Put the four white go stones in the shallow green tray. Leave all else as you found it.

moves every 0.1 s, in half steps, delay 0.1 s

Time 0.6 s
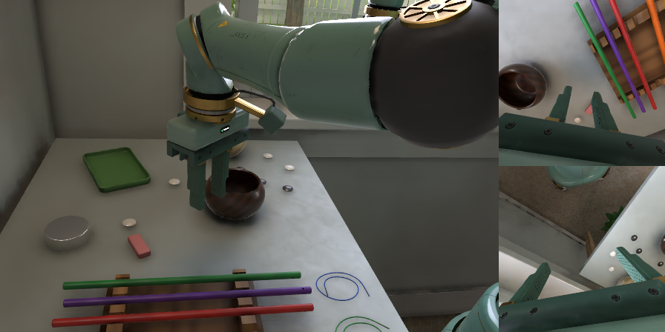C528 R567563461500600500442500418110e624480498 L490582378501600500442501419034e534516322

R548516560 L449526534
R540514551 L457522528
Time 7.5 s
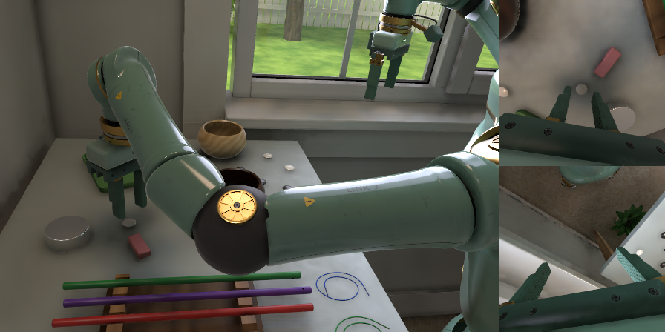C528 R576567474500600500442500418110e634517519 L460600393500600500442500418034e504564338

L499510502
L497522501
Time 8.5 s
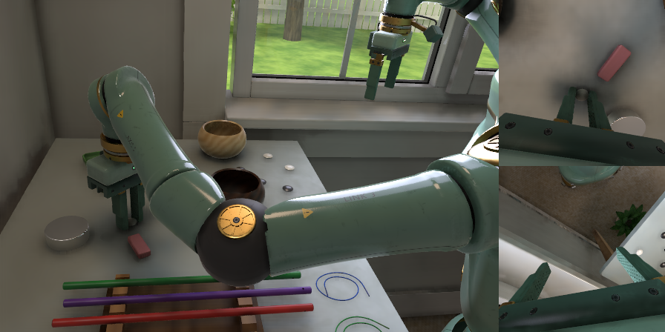C528 R576567474500600500442500418110e634517519 L460607393500600500442500418020e505569339

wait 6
L503498499
hold
L501498498
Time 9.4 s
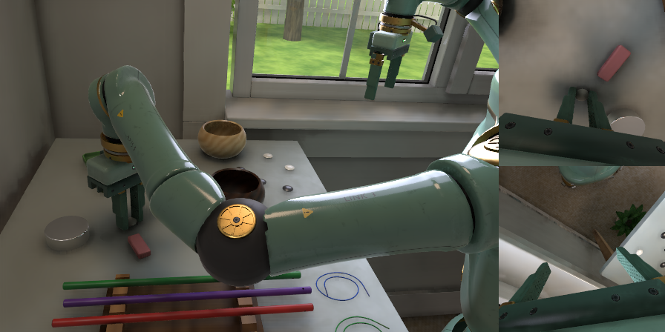C528 R576567474500600500442500418110e634517519 L460606393500600500442500418020e505569339

hold
L500494500
L501478503502500501500
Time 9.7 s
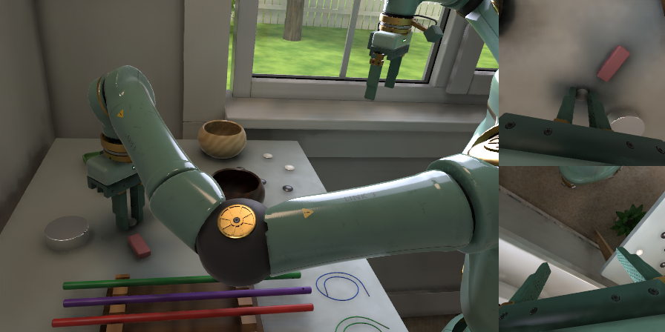C528 R576567474500600500442500418110e634517519 L460606393500600500442500418020e505569339

L499460508503502503500
L492446531510506509500
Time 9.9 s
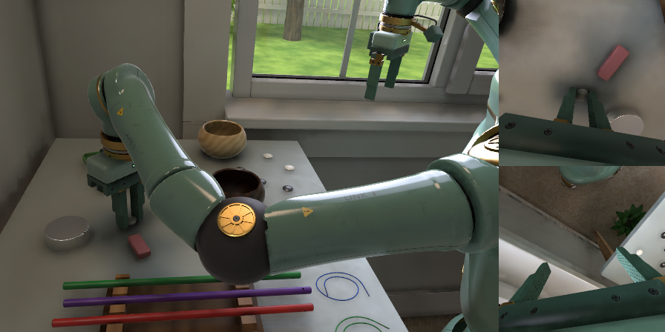C528 R576567474500600500442500418110e634517519 L460604393500600501442500418020e505567339

L483444558515510518500
L480460575518510523500
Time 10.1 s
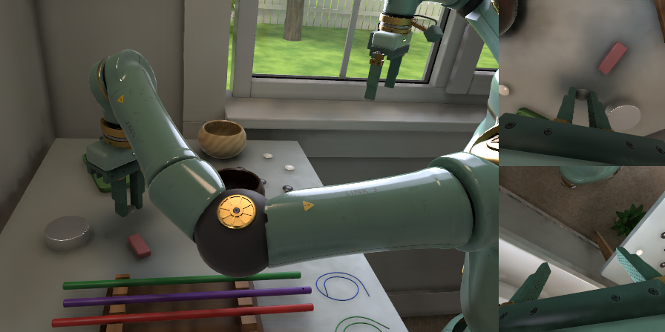C528 R576567474500600500442500418110e634517519 L459599396497600503441501420020e504566340

L478478581519512525500
L477494583521514526500
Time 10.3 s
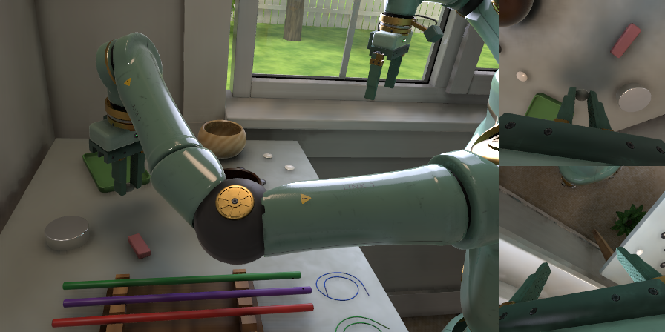C528 R576567474500600500442500418110e634517519 L456594406487599511437501423020e504567347

L477502583523514526500
L479516577520512523500
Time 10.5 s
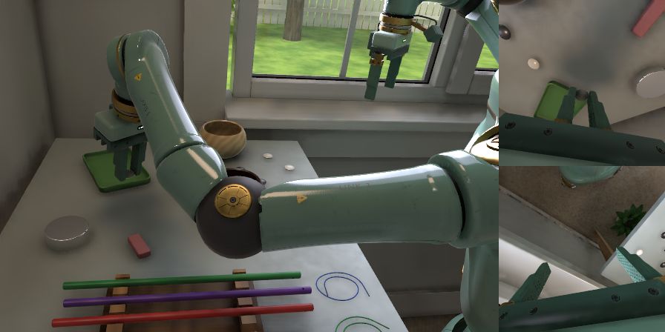C528 R576567474500600500442500418110e634517519 L454594415480596520433501426020e504570351

L482528568517510520500
L487538546512506514500
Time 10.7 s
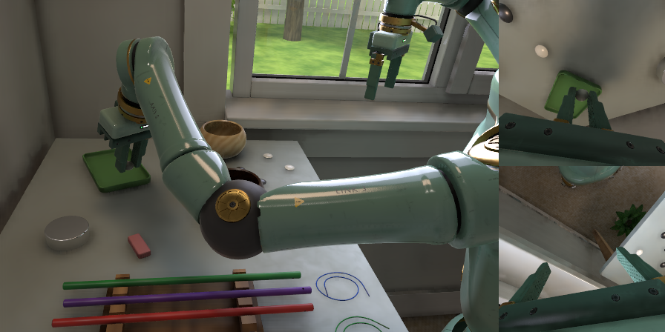C528 R576567474500600500442500418110e634517519 L452595421475593525430500428020e505571352

L494542523
L499534508503502503500e508528501
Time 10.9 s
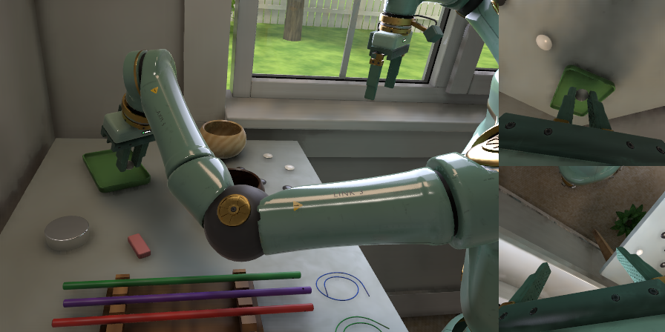C528 R576567475500600500442500418110e634517519 L450599427471591530428500430020e506575355

L501524503
L500512500
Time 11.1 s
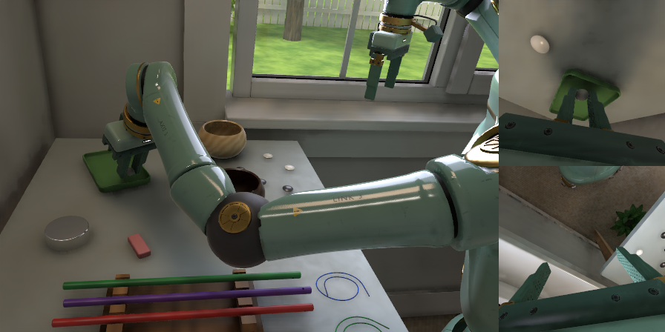C528 R576567474500600500442500418110e634517519 L450603428470590532428500431020e507578355

hold
hold
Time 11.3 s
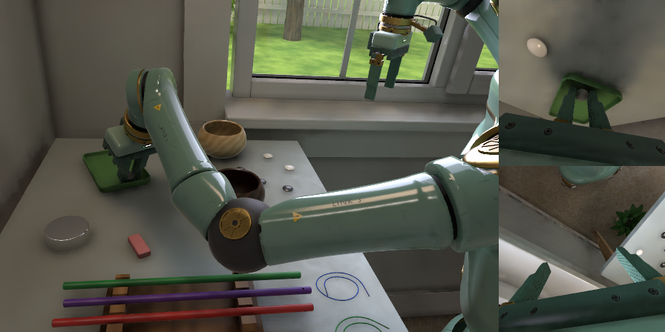C528 R576567474500600500442500418110e634517519 L450605428470590532428500431020e507579355

hold
L503500499500500500510
L503498499500500500508
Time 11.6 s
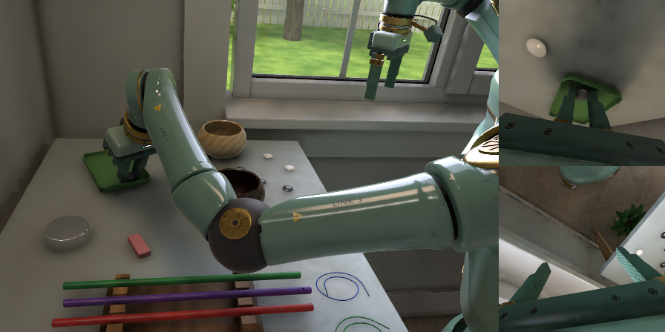C528 R576567474500600500442500418110e634517519 L450605428470590532428500431020e507579355

hold
L500498500
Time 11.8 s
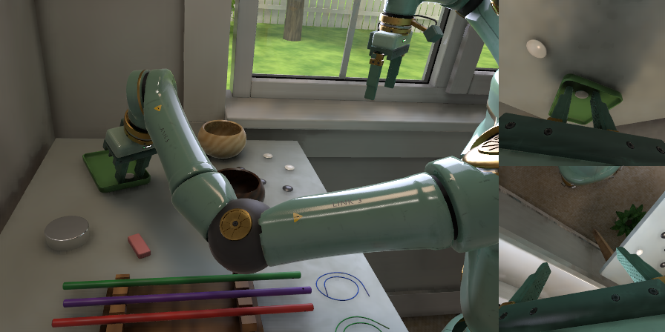C528 R576567474500600500442500418110e634517519 L450605428470590532428500431028e507579355

L503488499
L504464499499498497500
